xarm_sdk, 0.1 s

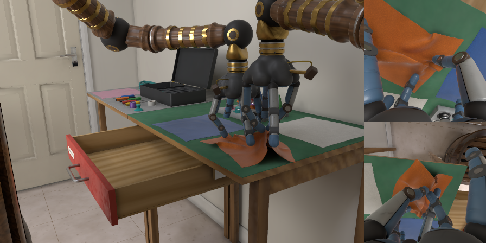R 570 -66 904, 0 0 -100, -69 73 0, 0, tips 0 -2 178, 121 0 175, 0 17 177, -121 0 174. L 610 82 850, 0 0 -100, -84 54 0, 53, tips 0 37 179, 144 0 159, 0 -36 179, -146 0 158. Base. Camera -70 -560 1134, 58 78 -26, 80 -60 -3
right.set_servo_cartesian([570.1, -65.7, 903.7, 180.0, -0.1, -136.5])
right.set_gripper_position(0)
right.move_thumb(0.0, -2.0, 177.5)
right.move_index(121.1, -0.1, 174.8)
right.move_middle(0.0, 16.9, 177.2)
right.move_ring(-120.6, 0.1, 174.2)
left.set_servo_cartesian([610.2, 81.8, 849.6, 179.9, -0.3, -122.6])
left.set_gripper_position(232)
left.move_thumb(0.0, 36.6, 178.8)
left.move_index(143.9, -0.1, 159.5)
left.move_middle(-0.2, -36.4, 179.1)
left.move_ring(-145.7, 0.0, 157.8)
base.move(0.0, 0.0, 0.0)

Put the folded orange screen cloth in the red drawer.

right.move_thumb(0.0, 0.4, 176.2)
right.move_index(121.9, 0.0, 174.0)
right.move_middle(0.0, 12.6, 175.1)
right.move_ring(-120.7, 0.1, 174.2)
left.set_servo_cartesian([610.1, 82.3, 843.9, 179.9, -0.3, -122.6])
left.set_gripper_position(233)
left.move_thumb(0.0, 36.7, 178.8)
left.move_index(146.5, -0.1, 156.8)
left.move_middle(-0.2, -36.5, 179.1)
left.move_ring(-146.4, 0.0, 156.9)
